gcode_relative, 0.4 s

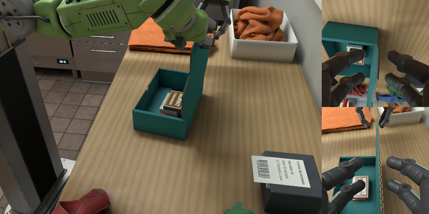R 589 -50 280, 4 79 -62, 100 -3 3, 30, tips 18 -23 146, 18 23 146, -18 23 147, -18 -23 147. L 597 179 182, 0 -50 -87, 100 8 -4, 30, tips 18 23 146, 18 -23 146, -18 -23 146, -18 22 146. Base. Camera 709 -727 613, -22 75 -63, 96 28 0

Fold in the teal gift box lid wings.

T1 G91 G1 X1.2 Y21.2 Z-16.8 A0.0 B0.0 C0.0 S29.9
T2 G91 G1 X4.9 Y-33.5 Z-31.1 A-5.8 B-1.7 C-4.8 S30.5
